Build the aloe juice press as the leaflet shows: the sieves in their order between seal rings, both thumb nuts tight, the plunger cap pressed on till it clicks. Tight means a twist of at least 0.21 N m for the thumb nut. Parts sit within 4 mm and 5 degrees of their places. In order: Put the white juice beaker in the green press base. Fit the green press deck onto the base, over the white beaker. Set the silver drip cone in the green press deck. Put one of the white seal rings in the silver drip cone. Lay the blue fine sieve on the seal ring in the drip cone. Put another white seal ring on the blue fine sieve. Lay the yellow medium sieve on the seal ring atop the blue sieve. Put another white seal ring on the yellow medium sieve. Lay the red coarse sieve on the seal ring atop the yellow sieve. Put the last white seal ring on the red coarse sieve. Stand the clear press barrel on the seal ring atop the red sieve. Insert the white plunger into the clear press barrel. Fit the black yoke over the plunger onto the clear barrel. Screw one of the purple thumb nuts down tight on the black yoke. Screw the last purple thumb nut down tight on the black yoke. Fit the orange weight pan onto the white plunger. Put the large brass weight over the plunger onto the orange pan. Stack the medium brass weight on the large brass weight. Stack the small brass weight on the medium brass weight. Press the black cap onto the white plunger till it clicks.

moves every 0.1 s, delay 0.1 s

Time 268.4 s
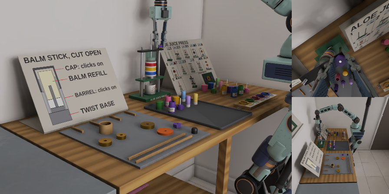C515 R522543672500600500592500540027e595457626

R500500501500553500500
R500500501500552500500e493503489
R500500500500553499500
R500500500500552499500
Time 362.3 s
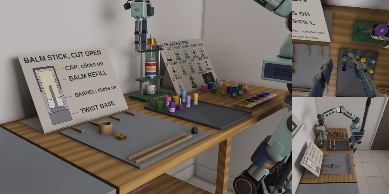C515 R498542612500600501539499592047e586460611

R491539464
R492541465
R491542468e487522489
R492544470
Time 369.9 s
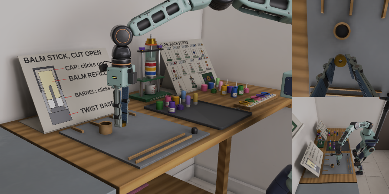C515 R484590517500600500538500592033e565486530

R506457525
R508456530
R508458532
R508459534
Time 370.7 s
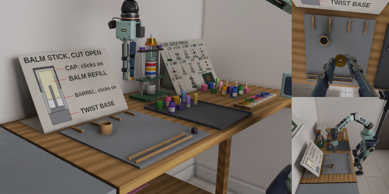C515 R490554542499600500539500592033e576464543

R509463538
R509463538
R510464539
R510465541
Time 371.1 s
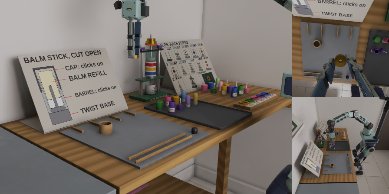C515 R494537559500600500538500592033e581459549

R509466542
R510469542
R510472542
R509480538
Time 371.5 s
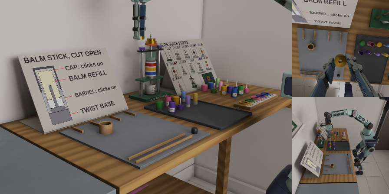C515 R498522578500600500539500592033e583460555

R507489532
R505500521
R503507510
R501506504
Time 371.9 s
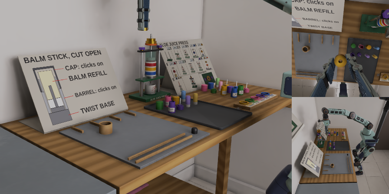C515 R501517592500600499539500592033e581467560

hold
hold
hold
hold
B500496500
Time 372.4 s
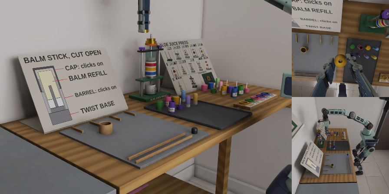C515 R502518593500600500539500592033e581466560

B500489500
B500481500
B499475500
B499470500
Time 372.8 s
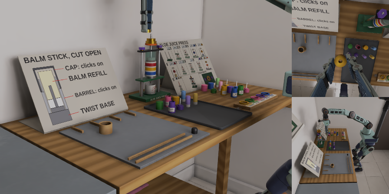C515 R505518597500600500539500592033e584466563

B499468500
B500470499
B500473499
B500479500
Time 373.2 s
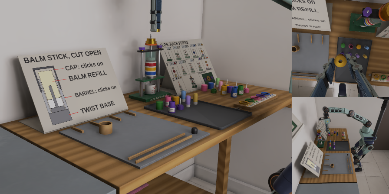C515 R515518607500600500539500592033e594466573

B499485500
B500493500
B503496500
B510493500
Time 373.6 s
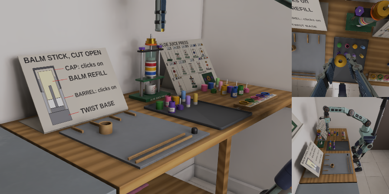C515 R519518611500600500539500592033e599466579

B520485500
B528478499
B535472499
R500500501499500500500 B539469499
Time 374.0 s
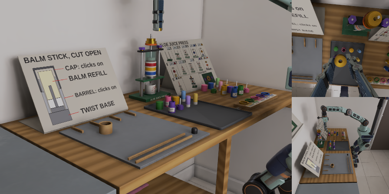C515 R517518623500600500539500592033e597466588

R500500500 B542467499
B541468499
B538470499
B534473499
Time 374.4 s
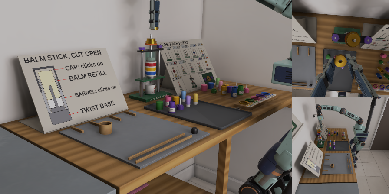C515 R513518646500600499539500592033e593466611

B528478499
B520484499
B511491500
hold
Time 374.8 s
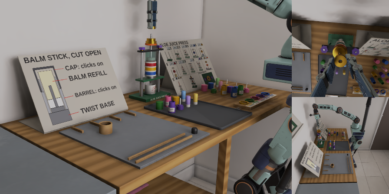C515 R511519661500600499539501592033e591467627

hold
hold
hold
hold
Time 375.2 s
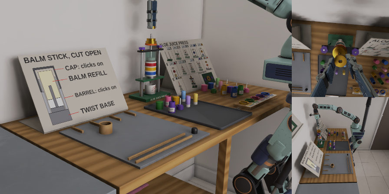C515 R511518661500600500539500592033e591466628

R499504499
R498509499500499500500
R498509499
R499506500
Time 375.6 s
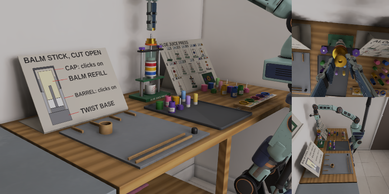C515 R511521661500600500539500592033e591466628

hold
hold
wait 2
R500500499
hold
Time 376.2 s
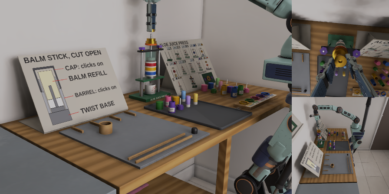C515 R511522661500600500539500592033e591466628

hold
hold
R500504500
R500509499
R500513499
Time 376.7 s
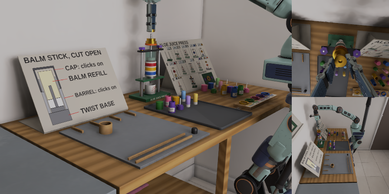C515 R510523660500600500539500592033e591466628

R500514500
R500512501
R500509500
R500506500
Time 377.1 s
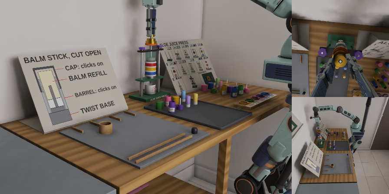C515 R510528660500600500538500592033e592465629

hold
hold
R500500500500500500515
R500500500500500500508
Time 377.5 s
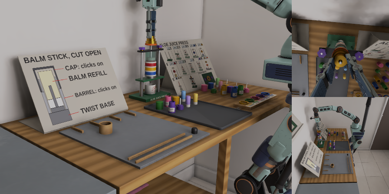C515 R510530660500600500538500592033e592464629

hold
hold
R500498500
R500488500
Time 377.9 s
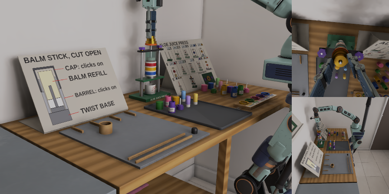C515 R510530660500600500538500592042e592464629

R501478498
R503474491
R505477482
R509486468
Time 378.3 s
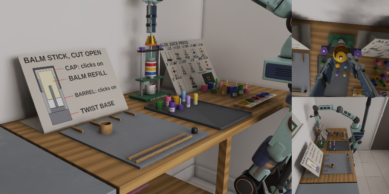C515 R511522659500600500539500592042e592463628

R513499456500500500493
R515508451
R515514451
R515517452
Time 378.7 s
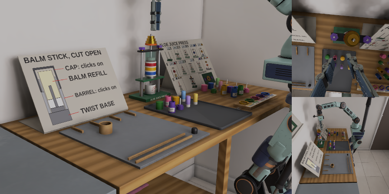C515 R516520641500600500539500592034e602448620

R515519451
R514520452
R513522455
R513523455
